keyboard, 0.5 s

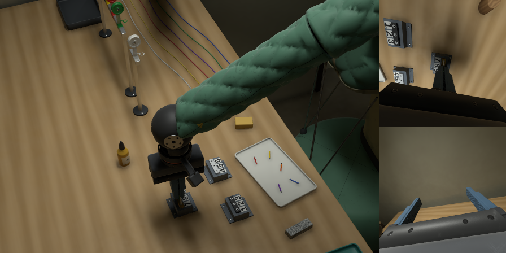R -244 735 1249, -83 7 -55, -54 14 83, 110. L -67 1062 834, -1 100 0, -96 -1 -28, 2. Camera 1114, -3 72 70, 100 4 0

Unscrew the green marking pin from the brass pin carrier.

L> r4 q32 x1
